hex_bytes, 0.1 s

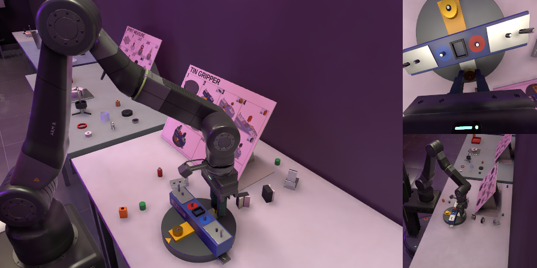R 44 564 570, 0 100 0, -42 0 91, 25. Base. Camera 613, 0 51 86, 100 0 0

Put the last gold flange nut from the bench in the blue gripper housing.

7FF80180081680B810FF3800800800
